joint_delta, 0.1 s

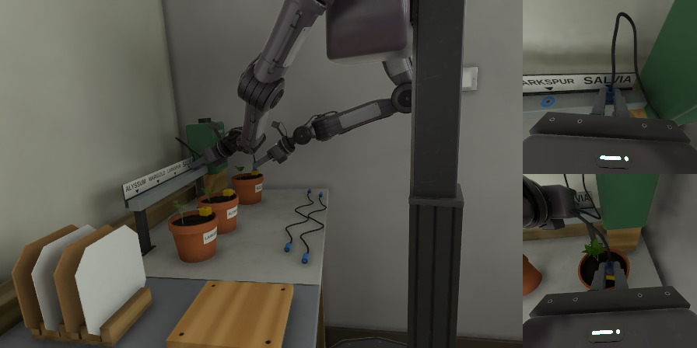R joints -23 5 -2 99 -12 -16 1, 487 -174 941, 84 22 -50, 26 -97 1, 14. L joints 38 -3 -82 45 37 -41 59, 658 -28 969, 91 6 -42, 8 -100 2, 14. Torso joints 933. Base. Camera -111 897 1165, 47 -86 -21, -88 -46 -8

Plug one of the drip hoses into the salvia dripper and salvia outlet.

R505501499486496470504486 L496496511488475492503486 T497 B500500500
